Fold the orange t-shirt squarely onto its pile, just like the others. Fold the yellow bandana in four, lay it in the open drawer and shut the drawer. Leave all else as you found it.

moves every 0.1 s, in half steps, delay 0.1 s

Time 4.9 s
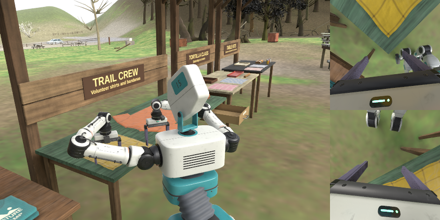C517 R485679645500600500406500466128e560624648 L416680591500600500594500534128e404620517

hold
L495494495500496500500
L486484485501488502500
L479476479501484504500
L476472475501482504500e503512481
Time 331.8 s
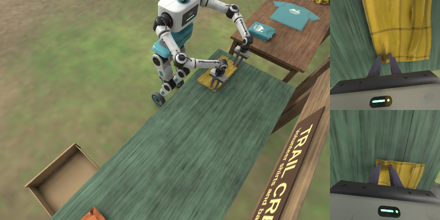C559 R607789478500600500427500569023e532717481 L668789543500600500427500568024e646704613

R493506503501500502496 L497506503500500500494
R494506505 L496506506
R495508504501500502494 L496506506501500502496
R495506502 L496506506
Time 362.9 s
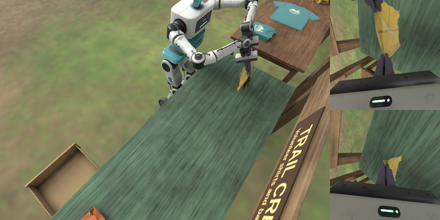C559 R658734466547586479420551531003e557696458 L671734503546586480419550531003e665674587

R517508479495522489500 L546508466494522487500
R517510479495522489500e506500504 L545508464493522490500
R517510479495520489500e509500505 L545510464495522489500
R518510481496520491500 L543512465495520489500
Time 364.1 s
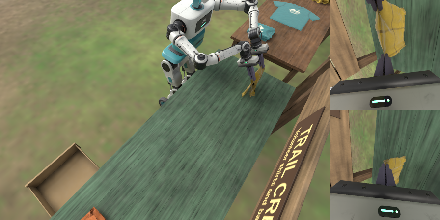C559 R665739458550577460441564549003e561699461 L690739488550577459441564549003e667681589

hold
hold
L498498501
R498498501
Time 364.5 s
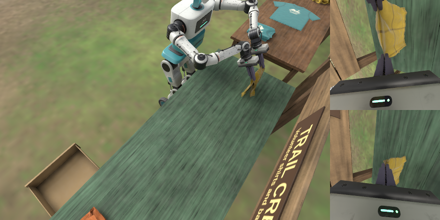C559 R665739458550577460441564549003e561699461 L690739488550577459441564549003e667681589

hold
hold
hold
hold
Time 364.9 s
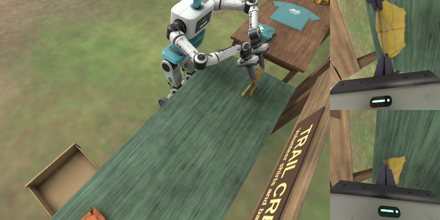C559 R665739458550577460441564549003e561699461 L690739488550577459441564549003e667681589

hold
hold
hold
hold
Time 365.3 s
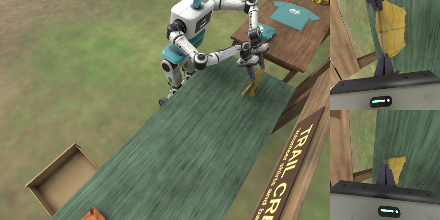C559 R665739458550577460441564549003e561699461 L690739488550577459441564549003e667681589

hold
hold
hold
hold
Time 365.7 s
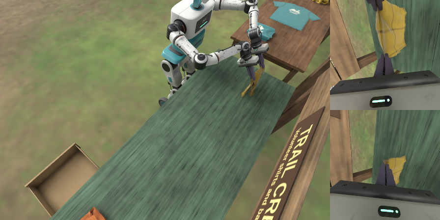C559 R665739458550577460441564549003e561699461 L690739488550577459441564549003e667681589

hold
hold
R500500500500502500500
hold
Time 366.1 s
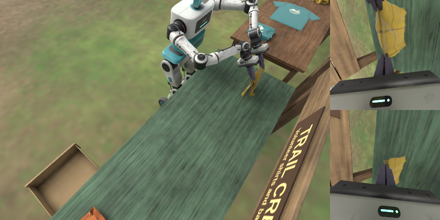C559 R665739458550577459441564549003e561699461 L690739488550577459441564549003e667681589

hold
L498500501
hold
hold
hold
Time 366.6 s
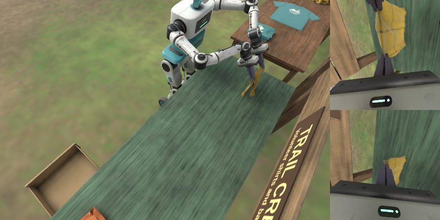C559 R665739458550577459441564549003e561699461 L690739488550577459441564549003e667681590

hold
R500502500
R498504501 L501504502
R496510502 L499510503
R495516504 L494518505499502498500
R492522506497500499500 L490522507
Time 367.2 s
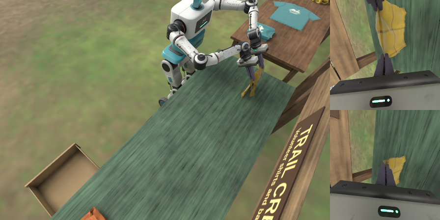C559 R665741459550577459441564549003e561700461 L689741489550576459441565549003e668682590

R487522510 L487524510499500498500
R484520514497502499500 L484522514498500496500e504502509
R479516516497502499500 L481516517
R476512520497500497500 L479510521499500498500
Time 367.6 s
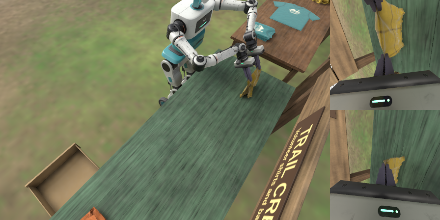C559 R661746462550575457442566548003e559702460 L686745491551575458443566548003e669683592

R472508521 L473510523499500498500
R472508521499500498500 L472508521498500496500
R472510521498502496500 L473510523498500496500
R474512521 L475512522
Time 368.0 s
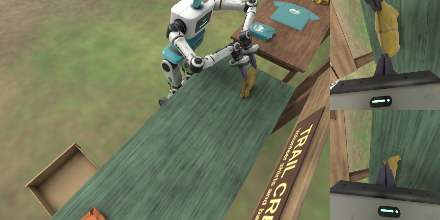C559 R655748466552573456444568547003e555705458 L680748496553573456444568547003e670684595

R476512520497500499500 L477512522499500498500
R476514520497500499500 L476514520499500498500
R476516520498500496500 L476516520498500496500
R476518520 L476518520
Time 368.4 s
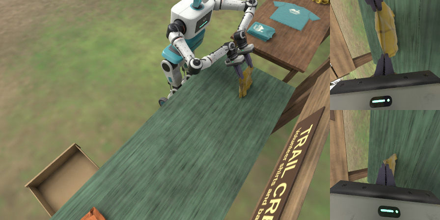C559 R650751471554571455445570546003e553707458 L674751501554571456445570546003e671685597

R476518520497500499500 L476518520499500498500e501502502
R478518519 L478518519497500499500
R477518517499500498500 L480518518497500497500
R477520517498500496500 L480520518
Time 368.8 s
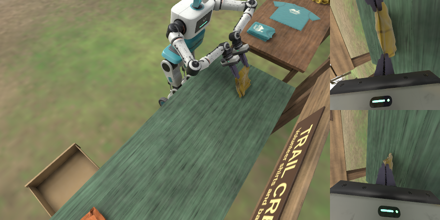C559 R644755475555570454446571545003e551710457 L669755505555570454447572545003e671687597

R479522516 L478522519499500498500
R481520517497502499500 L480522518498500496500
R481522517497502497500 L481522517
R481524515 L481522515499500498500
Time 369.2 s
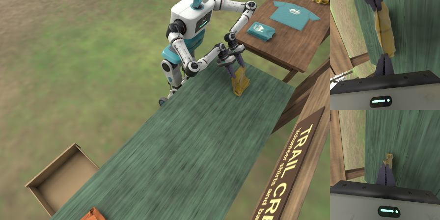C559 R640759479556568452448573544003e550714458 L664759509556568453448573544003e671691597

R479524516499500498500 L481524515498500496500
R479524516498500496500 L481526515498500496500
R481524515497500497500 L481524515498500496500
R482526515497500499500e500510504 L481524515498500496500
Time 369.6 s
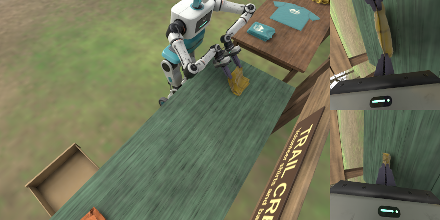C559 R635765483557566451449575543003e548718458 L660765512558566452450575543003e671695596

R482524515498500496500 L481526517
R481524515498500496500 L481526517497500499500
R479524516 L481524515497500497500e497518493
R481524515497500497500 L481524515498500496500e493516485
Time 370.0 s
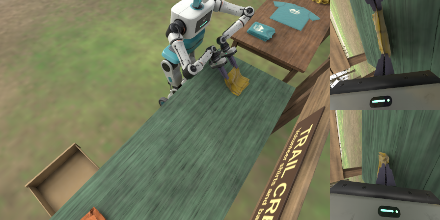C559 R631770486559564451451576541003e547721459 L656770516559564451451577541003e670700594

R481524515 L481524515498500496500
R483524516498500496500 L483524516498500496500
R481524517498500496500 L483524516498500496500
R481524515497500497500 L481524515498500496500
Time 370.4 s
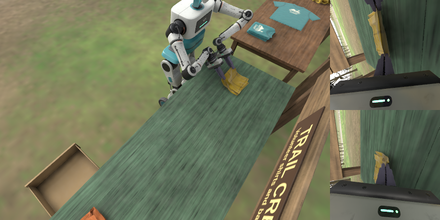C559 R627776490560562450453578540003e546726461 L652776520560562450453579540003e669705592

R481524515497500497500 L481524515497498497500
R482524515 L483524516
R483520512498502496500 L484522514498500496500
R485518511 L485518511
